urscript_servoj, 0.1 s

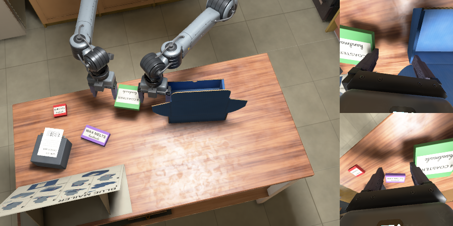R joints 9 4 -10 89 -51 -86 57, 476 -145 117, 17 0 -98, -8 100 -1, 72. L joints 9 2 -30 89 -13 -88 47, 460 56 116, 17 2 -98, -8 100 0, 93. Torso joints 786. Base. Camera 999 264 1343, -37 -10 -92, -22 98 -2
servoj([0.1501, 0.0645, -0.1809, 1.5573, -0.8871, -1.4923, 0.9919]) # right
rq_move(61) # right
servoj([0.1519, 0.0381, -0.5174, 1.5620, -0.2235, -1.5316, 0.8149]) # left
rq_move(2) # left
set_torso([0.786])
set_base([0.000, 0.000, 0.0000])

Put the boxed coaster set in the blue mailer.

servoj([0.1702, 0.0373, -0.3052, 1.5410, -0.8346, -1.4987, 1.0217]) # right
rq_move(60) # right
servoj([0.0471, 0.0789, -0.4049, 1.6837, -0.2413, -1.5461, 0.7700]) # left
rq_move(1) # left
set_base([0.000, 0.000, -0.0002])
